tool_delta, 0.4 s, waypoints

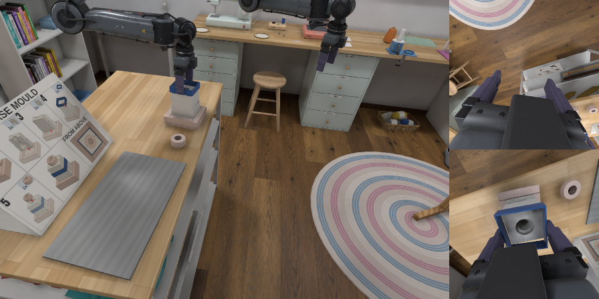R -131 524 983, -2 100 -7, -26 -7 -96, 86. L 427 435 1046, 0 100 0, -63 0 -78, 94. Base. Camera 1526, 3 66 75, 100 -5 0

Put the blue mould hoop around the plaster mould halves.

R500503507504501500490 L500500500 B500500500
